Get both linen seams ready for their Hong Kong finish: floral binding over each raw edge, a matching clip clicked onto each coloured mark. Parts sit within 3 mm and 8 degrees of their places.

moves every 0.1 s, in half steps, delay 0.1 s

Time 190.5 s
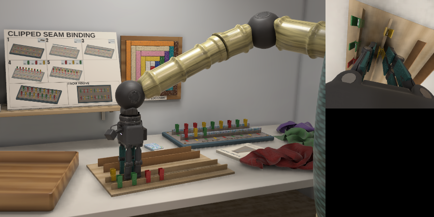C511 R474593503500600500454500589020e578487538

hold
R500498500
R500490500
R500476500
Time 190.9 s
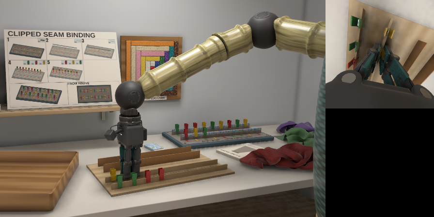C511 R474593503500600500454500589011e578487538

R500460500
R503448503e511464499
R516440522
R534438549
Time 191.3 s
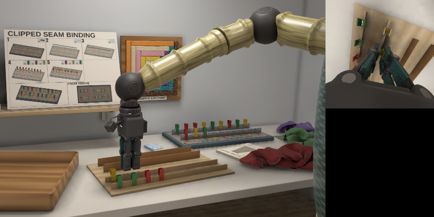C511 R474585503499600500454500589011e580482538

R558456579
R574476601500502500500
R577492608500504500500
R577496608
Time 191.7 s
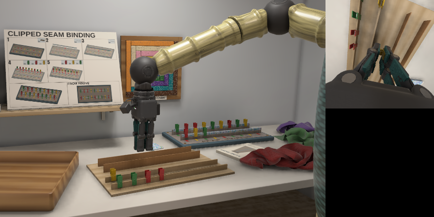C511 R485576518499600500455499589011e595476546

R579498609501502498500
R581498612501504498500
R579498611
R579498609501504498500
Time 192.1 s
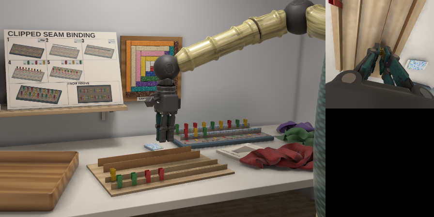C511 R502575542499600500457499590011e615475556

R579498609
R579498609500504500500
R579498609
R579498609503504499500
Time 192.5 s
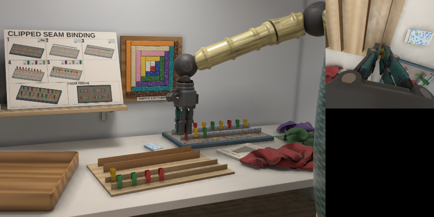C511 R520575566499600500460500591011e633477561

R577498608
R577496608
R579498609500502500500
R577500608500504500500
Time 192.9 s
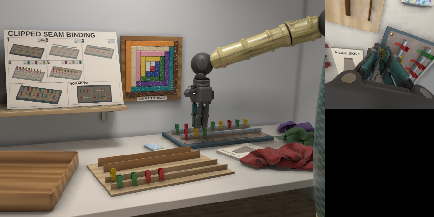C511 R539574593499600501461499592011e652480564

R571504598
R559510581
R539518553
R520522530
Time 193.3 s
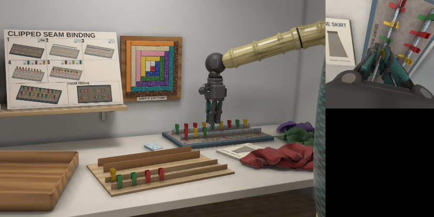C511 R552575611499600500463500593011e658483565

R505514510
hold
hold
hold
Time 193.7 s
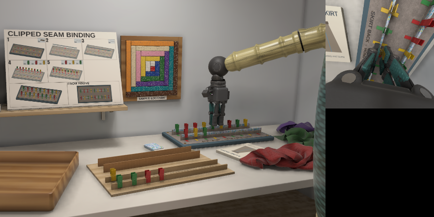C511 R555578615499600501463499593011e659485566

hold
R498500499
R497500497
hold
hold
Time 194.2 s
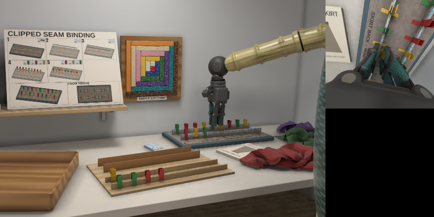C511 R555578615499600501463499593011e659485566

hold
R500510500
R501520498
R501526498
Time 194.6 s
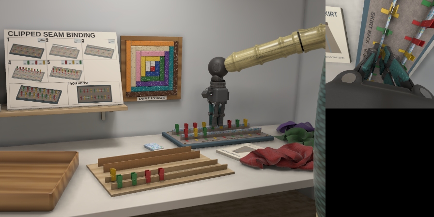C511 R555580615499600501463499593011e659485566

R500522500
R500518500
R500516500
R501518498
